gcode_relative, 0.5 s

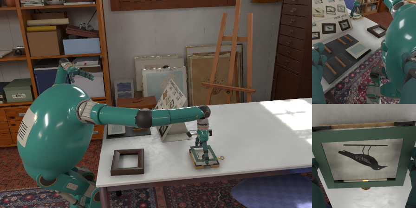R 506 -624 41, 1 0 -100, 50 87 1, 126, tips 0 -84 140, 12 81 142, -12 81 142. L 244 256 306, 16 -93 -34, -98 -20 9, 126, tips 0 75 145, 12 -74 147, -12 -74 147. Base. Camera -428 -1545 837, 54 76 -37, 81 -59 -4

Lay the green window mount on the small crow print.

T1 G91 G1 X0.2 Y-0.7 Z-2.4 A-0.4 B0.2 C-0.3 S126.1
T1 M100 (thumb) 0.0 1.2 0.6
T1 M100 (index) 0.0 1.4 0.1
